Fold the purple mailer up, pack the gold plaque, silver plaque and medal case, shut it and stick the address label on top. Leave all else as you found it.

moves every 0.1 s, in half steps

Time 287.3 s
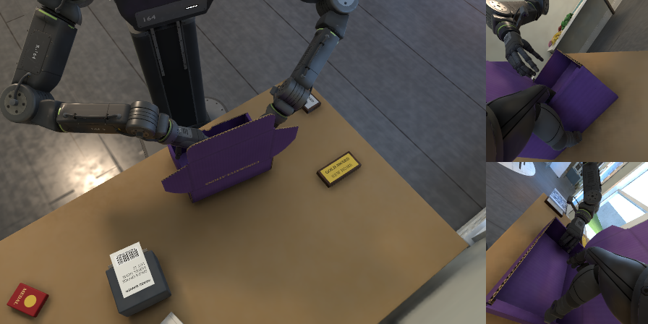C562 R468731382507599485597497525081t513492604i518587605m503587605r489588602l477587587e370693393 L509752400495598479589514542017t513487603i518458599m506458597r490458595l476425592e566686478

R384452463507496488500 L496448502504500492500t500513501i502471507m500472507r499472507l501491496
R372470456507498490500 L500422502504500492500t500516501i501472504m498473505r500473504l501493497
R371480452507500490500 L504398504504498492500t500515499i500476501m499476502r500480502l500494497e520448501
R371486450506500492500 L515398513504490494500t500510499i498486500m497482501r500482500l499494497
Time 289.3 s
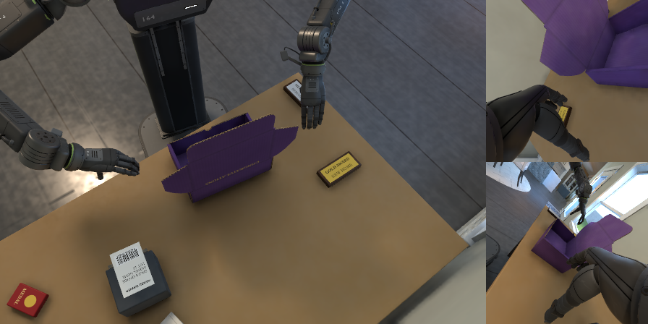C562 R421723363519598494595483526081t513491604i518587605m503587605r489588602l477587586e339673409 L545726411509599495508504600081t512509604i518413605m504413605r489412602l476413586e572666504

L567510422502452500500
L567510422502452500500e497530424
L567512422502452500500
L567512420502452500500
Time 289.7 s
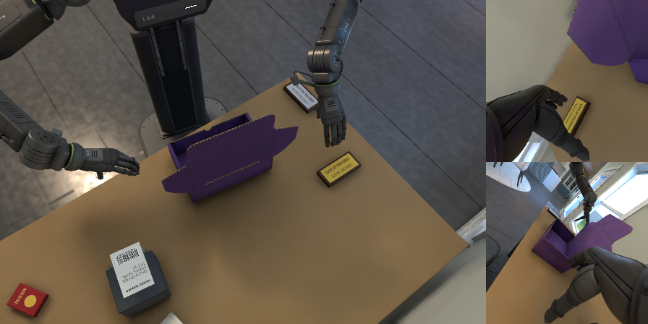C562 R421723363519598494595483526081t513491604i518587605m503587605r489588602l477587586e339673409 L559728396509600501476502597081t512509604i518413605m504413605r489412602l476413586e572671492

L567512420502452500500
L567512422502450500500
L563510426502454500500
L543506449502468500500
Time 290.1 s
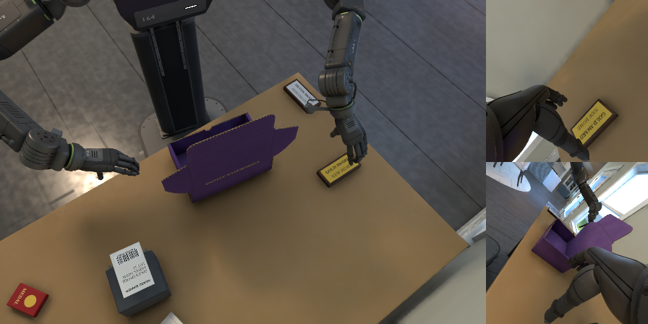C562 R421723363519598494595483526081t513491604i518587605m503587605r489588602l477587586e339673409 L570731383507600505450499586081t512508604i518413605m504413605r489412602l476413586e569676478

L522502473
L506500492500494498500
L500498500
hold
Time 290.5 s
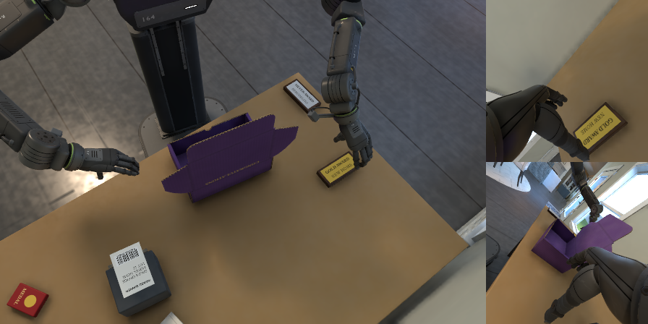C562 R421723363519598494595483526081t513491604i518587605m503587605r489588602l477587586e339673409 L572731381507600506445499584081t512508604i518413605m504413605r489412602l476413586e568677473

hold
hold
hold
R500496506 L500496504
hold
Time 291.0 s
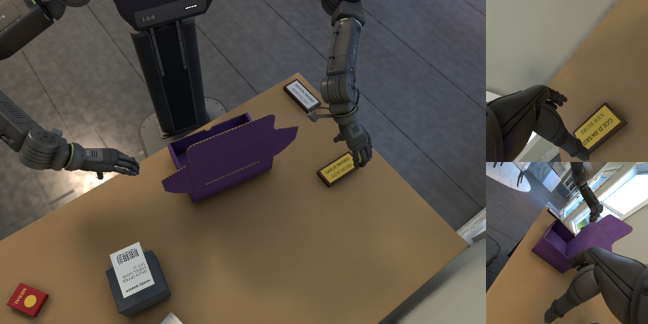C562 R421723363519598494595483526081t513491604i518587605m503587605r489588602l477587586e339673409 L572731381507600506446499584081t512508604i518413605m504413605r489412602l476413586e568677473

hold
hold
hold
L504534502498500500500
L506570504
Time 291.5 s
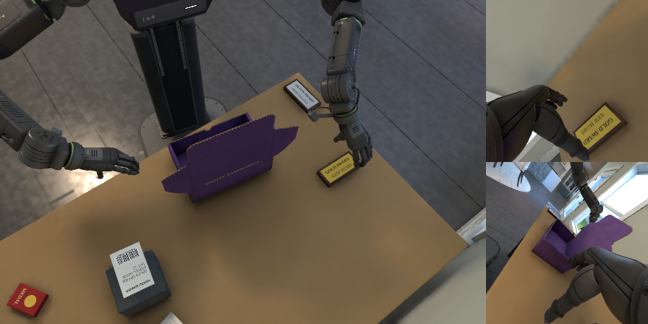C562 R421723364519598494595483526081t513491604i518587605m503587605r489588602l477587586e339672409 L572732381507600505446499584081t512508604i518413605m504413605r489412602l476413586e568678473

L506598504498500500500e486532495
L502602504
L500584504
L498560504
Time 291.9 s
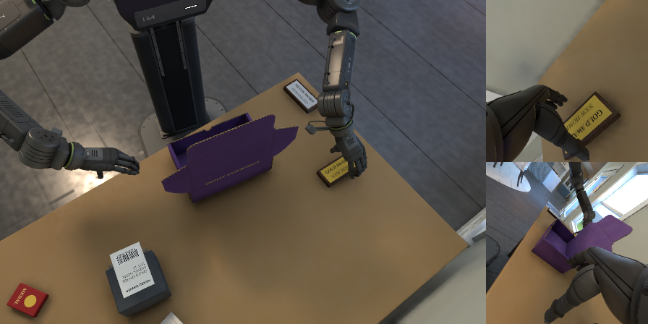C562 R421723364519598494595483526081t513491604i518587605m503587605r489588602l477587586e339673409 L573748382507600505446500584081t512508604i518413605m504413605r489412602l476413586e565684472

R498500502 L500542502
L498534502
L500522502
L500510502
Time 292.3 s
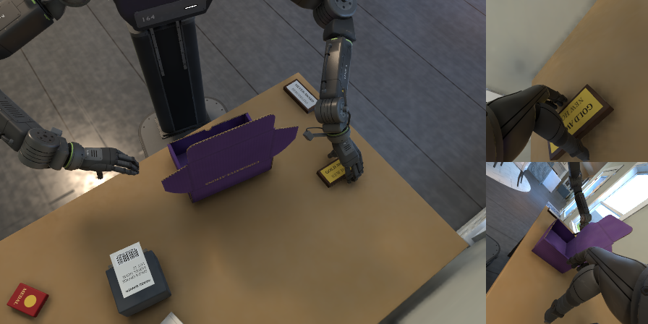C562 R420723363519598494595483526081t513491604i518587605m503587605r489588602l477587586e339673409 L573755382507600505446500584081t512508604i518413605m504413605r489412602l476413586e564687471

hold
hold
hold
Lt500493501i500505501m499505500r500506500l500503502
Lt500487501i500511501m499511500r500511500l500507504
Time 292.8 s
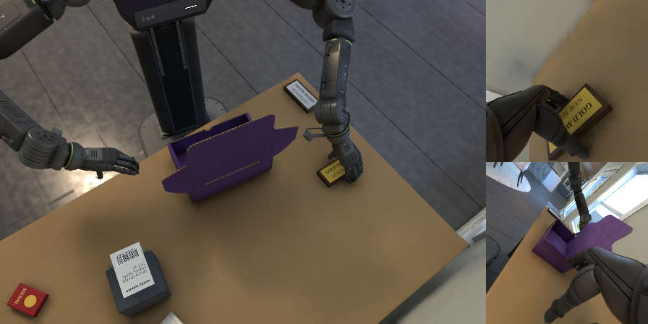C562 R420723363519598494595483526081t513491604i518587605m503587605r489588602l477587586e339673409 L573755382507600505446500584076t512504605i518416606m503416605r489416602l476415587e563687471

Lt500487500i500511500m500511500r500512500l500508504
Lt500490499i500509499m500512499r500511500l501509504
Lt500498500i500507500m500505500r500505500l501509502
Lt500502500i500499500m500501500r500504500l500504501
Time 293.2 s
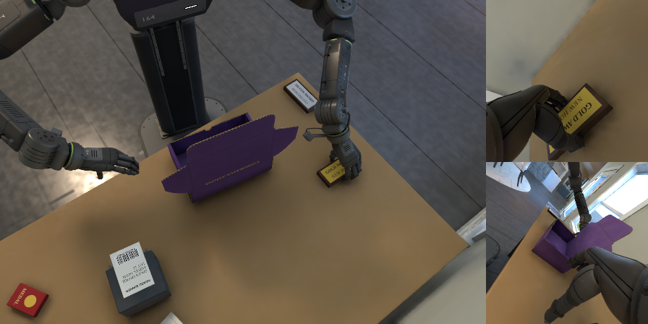C562 R421723363519598494595483526081t513491604i518587605m503587605r489588602l477587586e339673409 L573755382507600505446500584057t512496605i518427606m503427605r489427602l477427592e563687471

Lt500487499i500503500m500501500r500503500l500504500
Lt501474497i500508500m500505500r500503500
Lt503464493i499516499m500508499r500504500
Lt502466492i499518498m500510498r501506500
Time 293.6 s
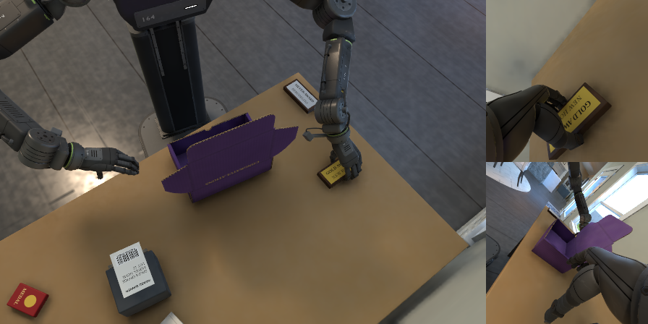C562 R420723364519598494595483526081t513491604i518587605m503587605r489588602l477587586e339673409 L573755382507600505446500584052t513491605i517426605m503426605r489427602l477429592e563687471

Lt501471494i500517499m500509499r501506500
Lt500474495i500515499r501505500
Lt500478496i500512499m501507499
Lt499482498i500509500m501505500r500504500
Lt499485498i500507500m501504499r500503500
Lt499488499i500506500m500503500
L500492502t498489499m500504499
L500452502t498486499i500508500
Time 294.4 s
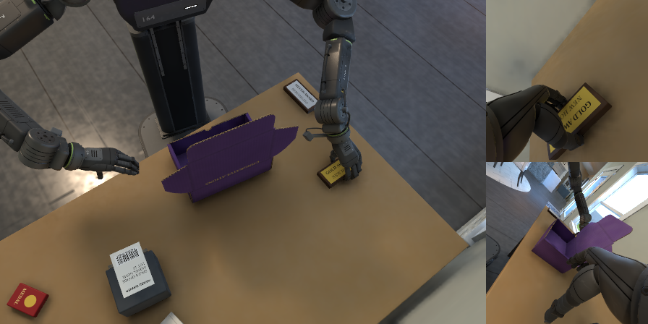C562 R421723363519598494595483526081t513491604i518587605m503587605r489588602l477587586e339673409 L573755382507600505446500584054t513493605i518426605m503426605r489427602l477429592e564687471

L496412506500502500500t499480497i500511500m500506499
L476406527500516500500t500477497i500512500m500507500r500504500
L455426551500530500500t501476496
L440446570500542500500t501477496m500507499
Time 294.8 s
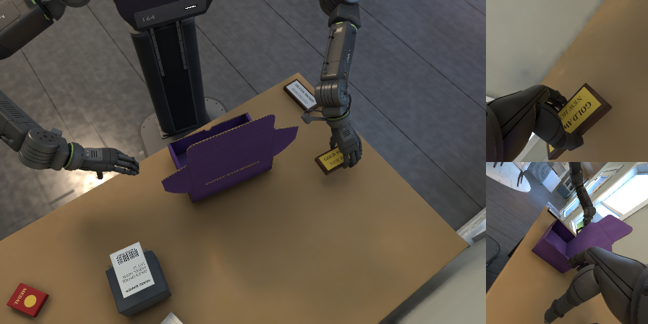C562 R421723363519598494595483526081t513491604i518587605m503587605r489588602l477587586e339672409 L570742385508600504452500588053t512492605i518427606m503427605r489427602l477429592e568681477

L433456578500548500500e525458576
L429460582500550500500t501478497e521454575
L427462582502550502500t500480497i500511499m500506499
L427462582502550502500t500482498i500510500
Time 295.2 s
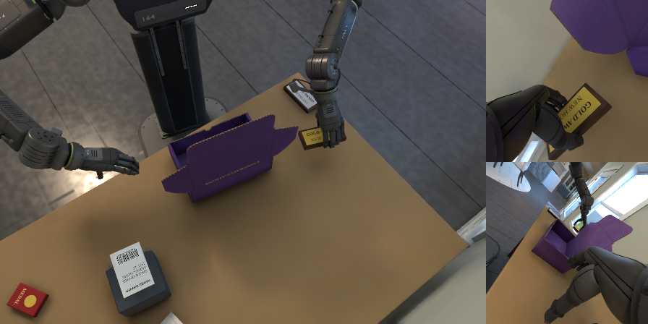C562 R421723364519598494595483526081t513491604i518587605m503587605r489588602l477587586e339672409 L556734400510600501482501598053t512492604i518427605m503427605r489427602l477429592e572674491

L427462582502550502500t500483498i500509500m500505500
R500498502 L429464584502550502500t500484499i500508500r501503500
L429464582502550502500t500485499m501504500
L427464576502550502500t500484498
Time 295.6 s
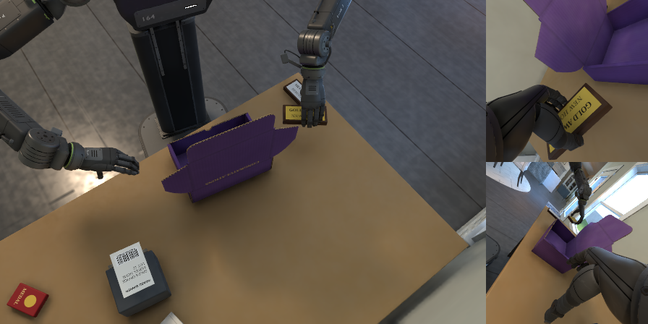C562 R421723364519598494595483526081t513491604i518587605m503587605r489588602l477587586e339673409 L546729411510600499508500600054t512493605i518427606m503427605r490427602l477429592e572666502

L422468563500548502500t500478497i499511500m500506499r500504500
L406480524500548502500t501476496i499512499m500507499
L391492481502548500500
L381500449502548500500
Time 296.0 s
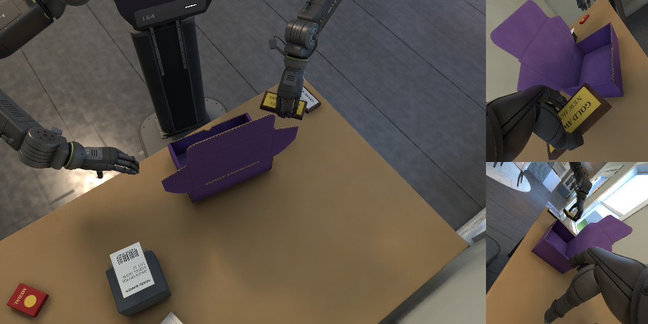C562 R421723364519598494595483526081t513491604i518587605m503587605r489588602l477587586e339673409 L528725416509600496539500592053t513492605i517427605m503427605r489427602l477429592e572666503

L378504436500548500500t500477497e494554377
L378504436500546502500t500479497i500511500m500506499
L378504436500546500500t500482498i500510500
L378502438500546500500t500483498i500509500m500505499
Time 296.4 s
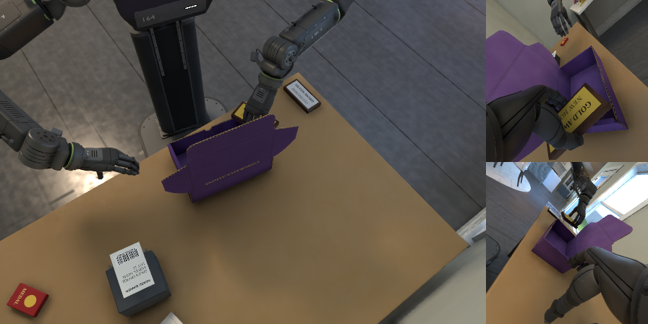C562 R421723363519598494595483526081t513491604i518587605m503587605r489588602l477587586e339673409 L507726404508600495563499578053t513492605i518427605m503427605r489427602l477429592e570675481

L378504436498548500500t499484498i500508500r500503500
L378504436498546502500
L378504436498546502500t500481498i500510500
L378504436500546502500t500480498r501504500e423512379
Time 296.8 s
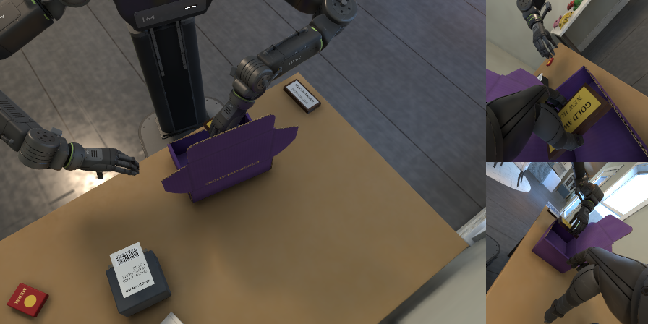C562 R421723363519598494595483526081t513491604i518587605m503587605r489588602l477587586e339673409 L486727392506600493582499558053t512492605i518427606m503427605r489427602l477429592e561681459

L385502441498544500500t500480497m500506499
L420500459498530500500t500479497i500511499
L459500479t500478497
L488498495
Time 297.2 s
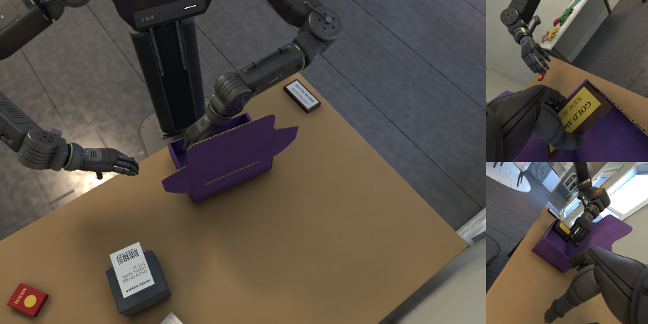C562 R420723363519598494595483526081t513491604i518587605m503587605r489588602l477587586e339672409 L473728385505600492590499543053t512492605i518427605m503427605r490427602l477429592e550682445

L500498502498502502500t500479497
Lt500480497
hold
Lt500481498i500510500
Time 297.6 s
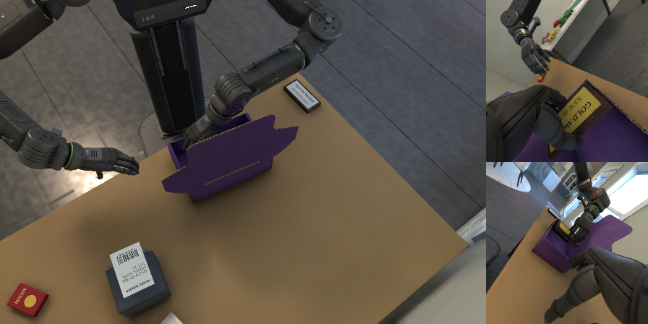C562 R420723363519598494595483526081t513491604i518587605m503587605r489588602l477587586e339672409 L473728385504600492591500542053t512492605i518427605m503427605r490427602l477429592e550682444

L504520496t500482498i500509500m500505500
L511558489500498500500
L513596485r500503499
L511616489
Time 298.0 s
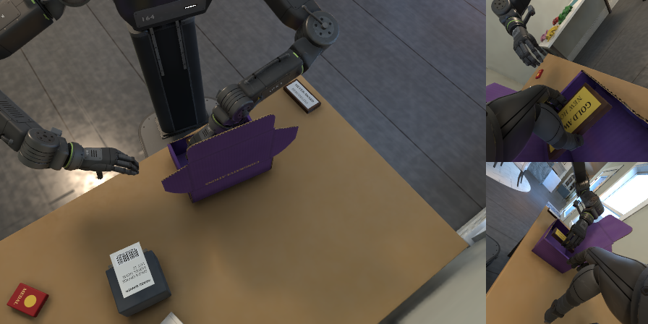C562 R420723363519598494595483526081t513491604i518587605m503587605r489588602l477587586e339672409 L475738383504600492590500543053t512492605i518427605m503427605r490427602l477429592e549685445

L506608496
L504578502
L502552504
L502536504
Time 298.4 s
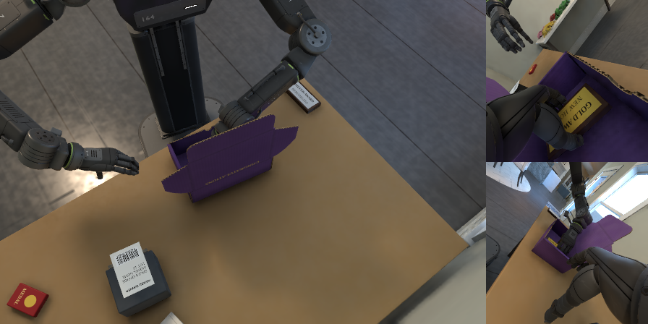C562 R420723363519598494595483526081t513491604i518587605m503587605r489588602l477587586e339672409 L475752382504600492590500543053t512492605i518427605m503427605r490427602l477429592e545692447

L502526502
L500514502
Lr500504500
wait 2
Lt500491499i500505500m500503499r500502500
Lt501500500i500499500m500500501r501500500
Lt500501500m500499500r500499500l500499500
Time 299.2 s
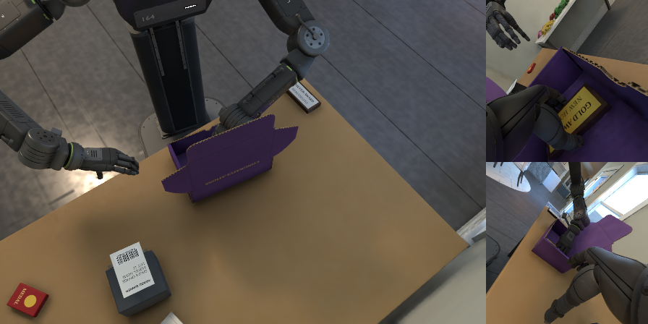C562 R420723363519598494595483526081t513491604i518587605m503587605r489588602l477587586e339672409 L475755382504600492590500543054t512493604i518427605m503427605r489427602l477429592e545694447

Lt500501500i500498500m500498500r500498500l500498500
Lt500501500i500497500m500497500r500497500l500497500
Lt500502500i500496500m500497500r500496500l500497500
Lt500507500i500492500m500494500r500494500l501495499
Lt500506500i500492500m500497500l500495498
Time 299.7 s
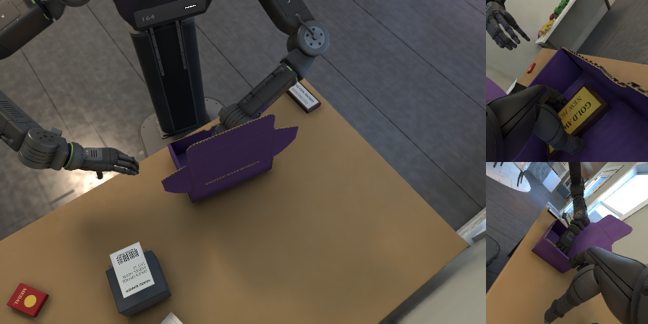C562 R420723363519598494595483526081t513491604i518587605m503587605r489588602l477587586e339672409 L475755382504600492590500543066t513499605i518420605m503421606r490421602l477423591e545694447

L502500502i500493500m500498500l500495498
Lt500501500i500498500
Li500503500
hold
Li500503500
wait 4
L502500504
hold
Lm501500499
hold
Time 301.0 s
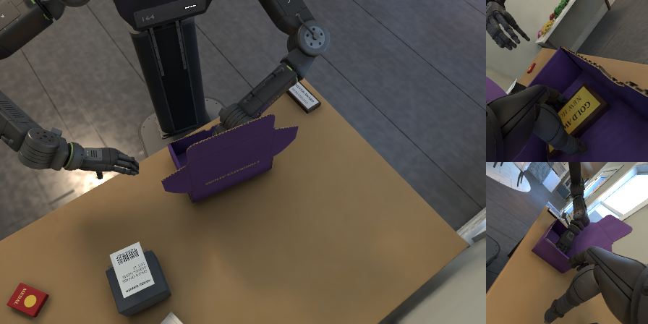C562 R420723363519598494595483526081t513491604i518587605m503587605r489588602l477587586e339672409 L475755383504600492590500543069t512502604i518419605m504420605r490419602l477421590e545694447

Li500501500
Li500502500
Lm499500501
L502476502t500505500i500496501m499494501r500495500l499494497e506484492
L502434502t500507500i500493500m499493501r500494500
L504394504m500494500r500495500l499494497
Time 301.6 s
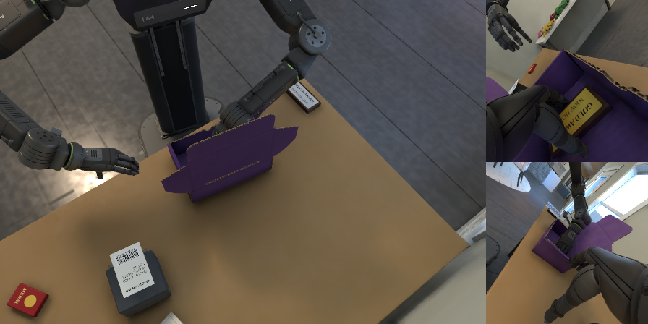C562 R420723363519598494595483526081t513491604i518587605m503587605r489588602l477587586e339672409 L475751382504600492590500543079t512506604i518415606m503415606r490415602l477418589e546692447

L509376511r500497500
L527384522
L554412535500498502500l500498499
L579440549498496504500
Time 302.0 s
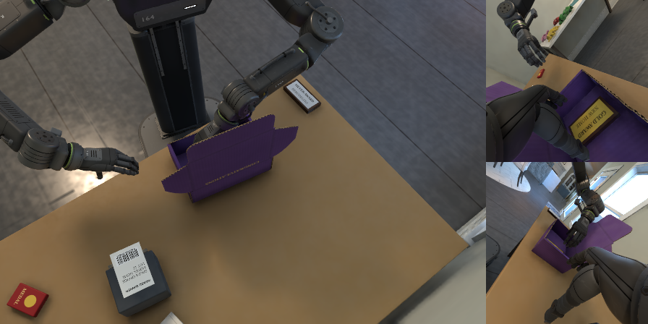C562 R420723363519598494595483526081t513491604i518587605m503587605r489588602l477587586e339672409 L479732385504600491590500543081t512508604i518413605m503413605r490412602l476415587e553683449

L601462558498494506500
L610476565496494506500e572466607
L614480567496494506500
L614484571498494504500
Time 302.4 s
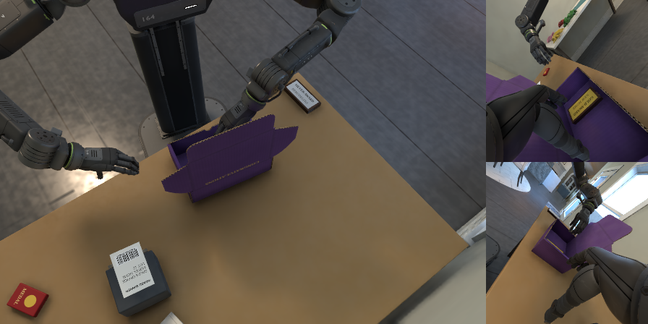C562 R421723363519598494595483526081t513491604i518587605m503587605r489588602l477587586e339672409 L497726395501599488588504547081t512508604i518413605m503413605r490412602l476414587e565678466

L612488573498494504500
L605494581500492502500
L597502590502494500500
L590510598504494498500
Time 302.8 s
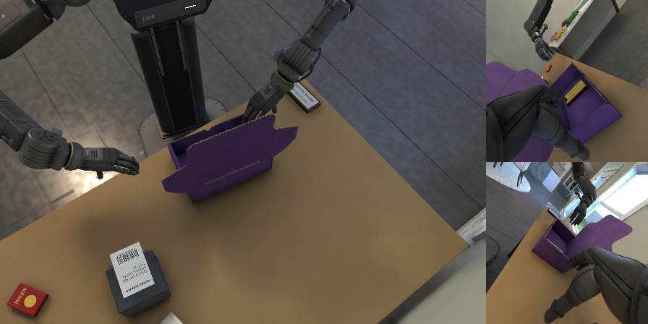C562 R421723363519598494595483526081t513491604i518587605m503587605r489588602l477587586e339672409 L515725408500599487586506550081t512508604i518413605m503413605r490412602l476414587e572671488

L586514600504494496500
L586514602504494496500
L586514602504494496500
L586514602504494496500
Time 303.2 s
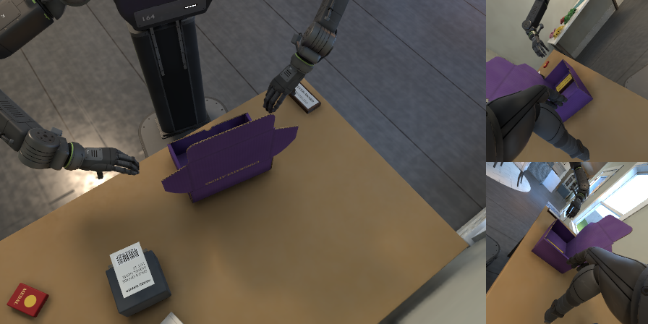C562 R421723364519598494595483526081t513491604i518587605m503587605r489588602l477587586e339672409 L528727423502599489585504553081t512508604i518413605m503413605r490412602l476414587e572663508

L586514602504494496500
L586512602504494496500
L586512602504494496500e471448578
L571510585
